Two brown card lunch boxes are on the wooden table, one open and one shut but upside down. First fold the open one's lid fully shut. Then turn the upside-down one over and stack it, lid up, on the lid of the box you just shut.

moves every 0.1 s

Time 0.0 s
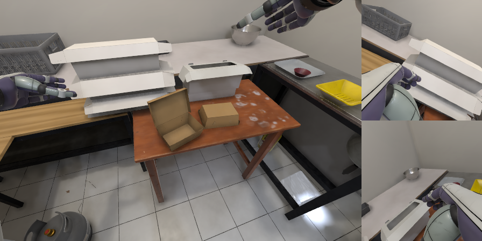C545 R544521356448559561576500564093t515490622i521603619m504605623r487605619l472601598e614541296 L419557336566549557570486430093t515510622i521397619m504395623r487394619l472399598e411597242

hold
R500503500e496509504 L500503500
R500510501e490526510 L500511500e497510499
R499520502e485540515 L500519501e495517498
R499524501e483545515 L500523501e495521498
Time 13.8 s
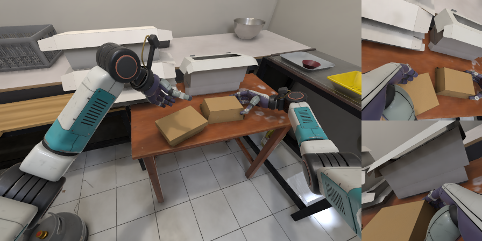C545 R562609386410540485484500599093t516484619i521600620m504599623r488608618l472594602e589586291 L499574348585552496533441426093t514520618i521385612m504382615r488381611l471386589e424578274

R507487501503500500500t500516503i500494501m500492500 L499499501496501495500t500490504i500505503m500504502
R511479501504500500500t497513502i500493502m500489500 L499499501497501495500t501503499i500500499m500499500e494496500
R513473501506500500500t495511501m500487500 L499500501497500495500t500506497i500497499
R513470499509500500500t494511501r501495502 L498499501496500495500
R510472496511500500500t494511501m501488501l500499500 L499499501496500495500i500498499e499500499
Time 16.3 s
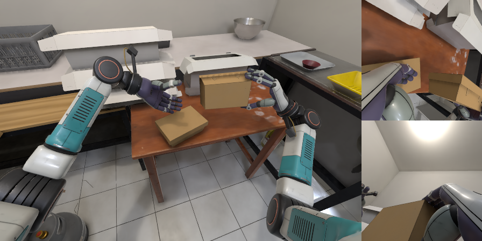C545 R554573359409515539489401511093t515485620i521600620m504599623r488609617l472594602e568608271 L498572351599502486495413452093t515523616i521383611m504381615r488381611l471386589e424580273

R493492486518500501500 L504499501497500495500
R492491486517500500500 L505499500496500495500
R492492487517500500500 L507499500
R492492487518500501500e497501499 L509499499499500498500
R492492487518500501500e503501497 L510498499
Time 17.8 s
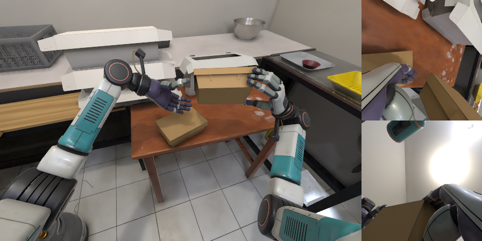C545 R548565348409491541490409460093t516485620i521600620m504598623r488608617l472594602e563609271 L506571352599495486489411456093t515523616i521383611m504381615r488381611l471386589e429581274

L519496498
L522496498499501501500
L518497499
L510498499500500501500
hold
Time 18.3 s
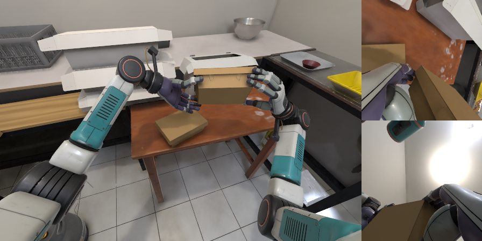C545 R548565347409492541490409460093t516485620i521600620m504598623r488608617l472594602e562609271 L515570351599497484490410457093t515523616i521383611m504381615r488381611l471386589e434580277

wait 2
Rt496511501
L500499500
L501499500t500496501i500503502m500504502r500504503l500502502
Lt500495502i500505504m500506504r500505504l500504503
L502500499t500495502r500506504l500504503
Lt500496502i500505503m500505503r500507504l500505504
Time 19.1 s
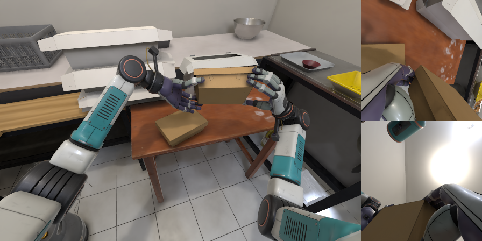C545 R548565347409492541490409460093t516485620i521600620m504598623r488608617l472594602e562609271 L515570351599497485490410457093t515519617i521388614m504387619r488387615l471390592e434580277

Lt500498501i500507504m500505503r500507504l500505504
L500499500i500507504m500505503r500506503l500506504
Lt500498501i500502501m500505503r500506502l500505503
R500500500 Lt500497502i500500499m500505502r500506501l500504503
Lt500496502i500500499m500505501l500503502
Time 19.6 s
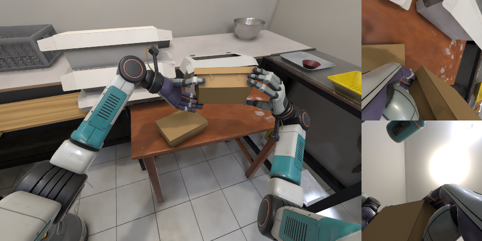C545 R548565347409491541491409460093t516485620i521600620m504599623r488608617l472594602e562609271 L515570351599497485490410457093t515515619i521390616m504395623r488397619l471398598e434580277

Lt500501499m500505500r500505500
Lm500505500r500505500l501502501
R499500500 L500500500i501502500m500505500r500505500
R500500500 L501499500m500506500r500505500l501500500
Lm500505500r500505500
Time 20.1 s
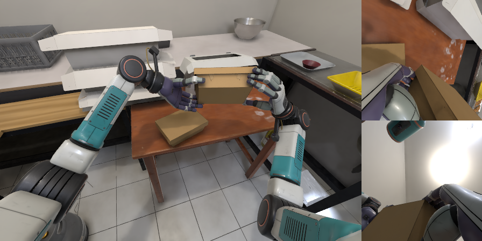C545 R548565348409491541491409460093t516485620i521600620m504599623r488608617l472594602e562609271 L515570351599497484490410457093t515517618i521391616m504402623r488405619l472400599e434580277

Lt500498501i500504501m500501500r500498500l500500501
Lt500488503i500508503m500503500l500503502
Lt501477505i500512504m500506501l500504502
Lt501472504i499515505m500509501
R499499499 Lt500475503m500510501
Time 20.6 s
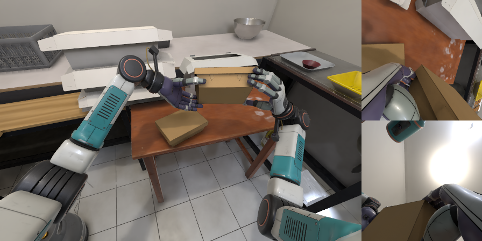C545 R548565348409491541491409460093t516485620i521600620m504598623r488608617l472594602e562609271 L515570351599496484490410457093t515511621i521392617m504402623r488402619l472404601e434580277

Lt500475502i500518505m500512500r500501500l500501501
hold
Rt498505501i500497501m501495501r500498501
Rt501500500i499500500m500499500r500499500
Rt500499500i500500499m500501500r500501500l500501500
Rt500499499i500500499r500501499l500501499
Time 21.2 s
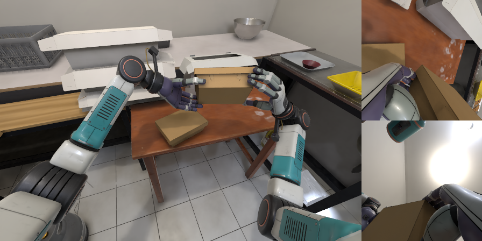C545 R548565347409491541491409460093t516483619i521600620m504600623r488610617l472595602e562609271 L515570351599496484490410457093t515511621i521393617m504402623r488403619l472405602e434580277

Ri500501499m500501500r500501499l500502499
Rt500500499i500502499m500501500r500501499l500502499
Rt505495497i500505497m500505500r500505497l500506497
Rt503491496i500510495m500512496r500509495l500511494
Rt498489493i500514492m500517491r500510493l499514490
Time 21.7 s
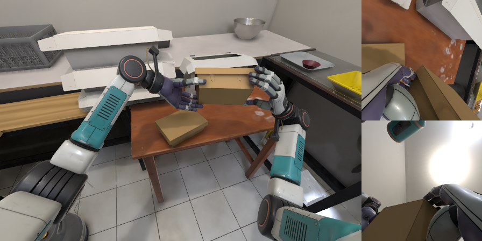C545 R548565347409491541490409460093t520476616i521608615m504608621r488617613l472604597e562609271 L515570351599497484490410457093t515511621i522393617m504402623r488403619l472405602e434580277

Rt496495495m500513492r500508494
Rt496496498i500507496m500508495l500506495
Rt501495498r500501499l500504496
R504499500r500499501 L496500500t500476502
R511499499t501499500r500498502 L489501500501500501500
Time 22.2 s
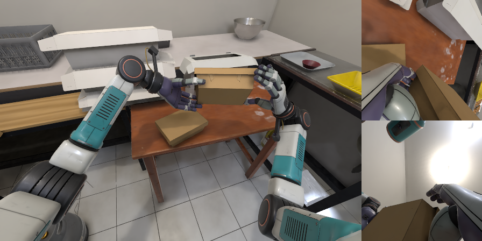C545 R549565347409491541490409460093t515475615i521618610m504619614r487622609l471614589e563609271 L514570351599497484490410457093t515511621i522393617m504402623r488403619l472405602e434580277

R520498498499501500500t500499500r500498502 L483502499505498501500
R529497496497501501500t499500500 L480504497511494502500e477508485
R533497495494503502500t500501500 L482506495515492504500e474510481
R531497495490505502500 L485507494516492504500e479512479
R527497494487506502500 L487506494516493504500
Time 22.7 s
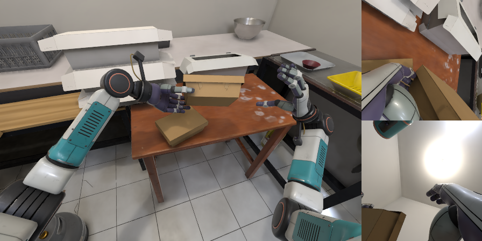C545 R565564346412495547491404472093t515475615i521618610m504619614r488620610l471614588e570608268 L504574350600506497502423437093t515511621i522393617m504402623r488403619l472405602e423584269

R522497494485506503500 L488506493516493504500
R519497495485506504500 L488507493515492503500
R519497495486507503500 L487507494515492503500
R519497495486507503500 L487506494516492504500
R519496495486506503500 L488506494516492504500t500477502i499519505
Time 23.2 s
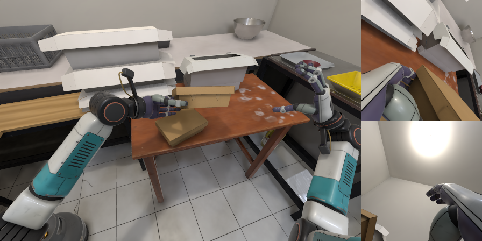C545 R576563344418505557494400501093t514475615i521618610m504619614r488620610l471614588e575610257 L497578347598512514519446418093t515511621i522393617m504402623r488403619l472405602e417592256

R517497496488506503500 L488507494515492504500
R513498497490505502500 L488507494515492503500
R507499497494503502500 L488507495516492503500
R503499498498501501500 L488508495516493504500
L488509496515493504500
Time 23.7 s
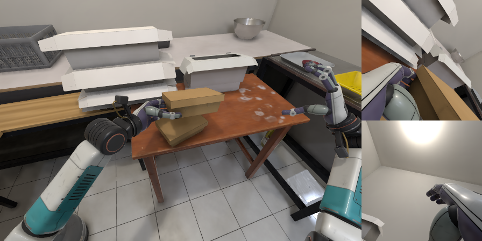C545 R581563343421510561498401514093t514475615i521618610m504619614r488620610l471614588e579610251 L491582345594513532534474410093t515511621i521393617m504402623r488403619l472405602e417600242

R500499500 L487511498515492503500
L487512500516492503500
L487515503516492504500
L488515504514493503500
L491512503510494502500t499478502
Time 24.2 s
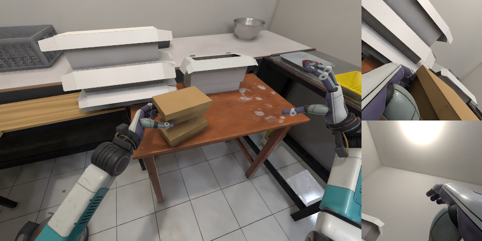C545 R581563343421510561498401514093t514475615i521618610m504619614r488620610l471614588e579610251 L483589346588509547548501412093t515511621i521393617m504402623r488403619l472405602e422607230

L494507502506496501500
hold
L500500500501500500500
hold
hold
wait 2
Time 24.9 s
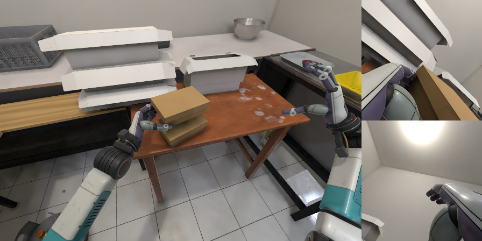C545 R581563343421510561498401514093t514475615i521618610m504619614r488620610l471614588e579610251 L482590347586507550549505413093t514511621i521393617m504402623r488403619l472405602e424608228

R500501500
L500499499
hold
R500499499 Lt501479502i499520505m501512501
Re504499497
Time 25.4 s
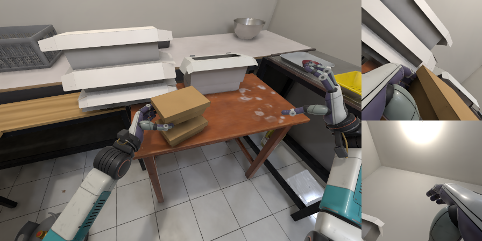C545 R581563343421510561498401514093t514475615i521618610m504619614r488620610l471614588e579610251 L483590346586507550549505413093t514511621i521393617m504402623r488403619l472405602e424608227

hold
L500499500
L500500500
L500507501
L500515502500500499500
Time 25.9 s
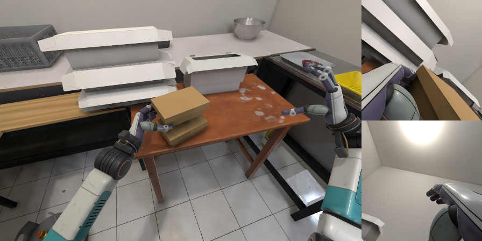C545 R581563343421510561498401514093t514475615i521618610m504619614r488620610l471614588e579609250 L483592347587507550549505413093t515511621i521393617m504402623r488403619l472405602e424608228

L500519501
L500518500
L500513499
L500509499
hold
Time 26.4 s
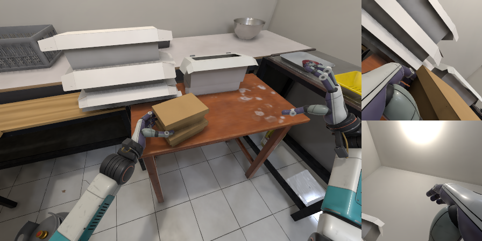C545 R581563343421510561498401514093t514475615i521618610m504619614r488620610l471614588e580609250 L483600347587507550549505413093t515511621i521393617m504402623r488403619l472405602e425609226

L500501500
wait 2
Lt500485502i499515504m500509500
Lt500495501i500505502m500503500
Lt500501500i500499500m500499500
Lr500499500l500499500
Lt500501499i500501500m500499500r500498500
Li500500499r500498500l500498499
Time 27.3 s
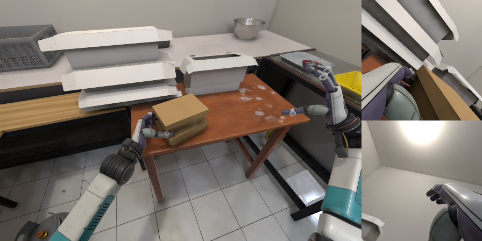C545 R581563343421510561498401514093t514475615i521618610m504619614r488620610l471614588e580609250 L483600347587507550549505413093t515514620i522390616m504401623r488402619l472404601e425609226

Lt500502498i500499498m500497500r500496500l500497499
Lt500506496i500495495m500491498r500496500l500494496
Lt500508496i500495496m500486495r500488496l500494496
Lt497504498i500497499m500489495r500486494l500491494
L499500499t500500499i500500501r500489495
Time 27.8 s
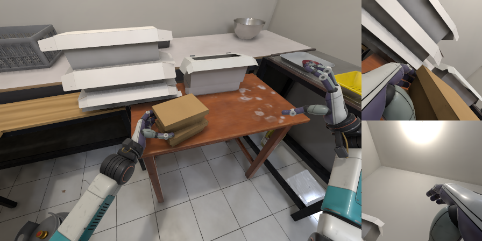C545 R581563343421510561498401514093t514475615i521618610m504619614r488620610l471614588e580609250 L482600347587507550549505413093t513521617i522385612m504387619r488388615l472395596e425609226

L495500497t501499500i500502501m500498498l500495496
L490499494m500499499l499496497
L483498490501500499500
L479496488501499498500
L478487491503498495500
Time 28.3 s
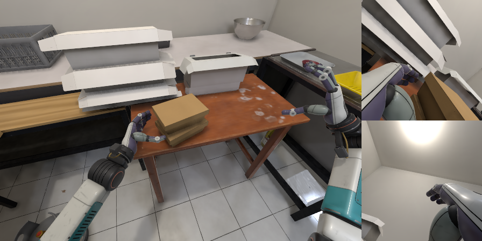C545 R581563343421510561498401514093t514475615i521618610m504619614r488620610l471614588e580609250 L475599342586504551551505414093t515520617i522387613m504386617r488385614l471389592e419607222

L479476495506496491500
L481471497508495489500
L483467498509495488500
L483468499508495488500
L483469499508495488500
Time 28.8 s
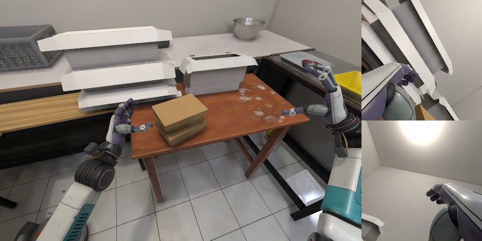C545 R581563343421510561498401514093t514475615i521618610m504619614r488620610l471614588e579609250 L464581341579479557559506420093t515520617i522387613m504386617r488385614l471389592e422609217

L486475499507495490500
L490481499505497493500
L495490499503498496500
hold
L501500500500500500500
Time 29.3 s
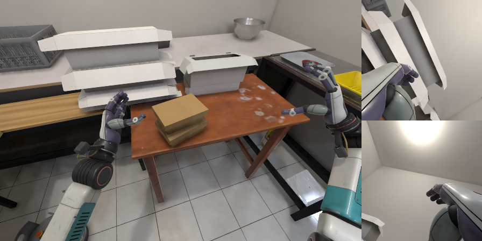C545 R581563343421510561498401514093t514475615i521618610m504619614r488620610l471614588e579609250 L460574341575468559563506423093t515520617i522387613m504386617r488385614l471389592e427611217

hold
hold
hold
hold
hold
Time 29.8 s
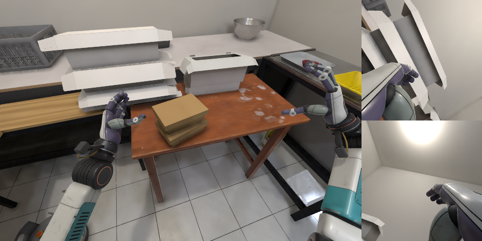C545 R581563343421510561498401514093t514475615i521618610m504619614r488620610l471614588e579609250 L460574341575468558563506422093t515520617i522387613m504386617r488385614l471389592e427611217

hold
hold
hold
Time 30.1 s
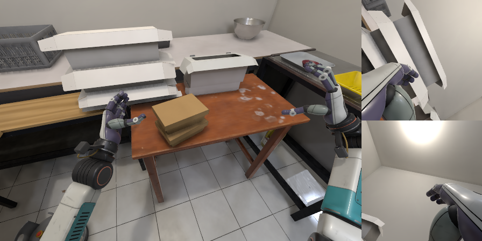C545 R581563343421510561498401514093t514475615i521618610m504619614r488620610l471614588e579609250 L460574341575468558563506422093t515520617i522387613m504386617r488385614l471389592e427611217

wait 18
L500499499
R500500500
done
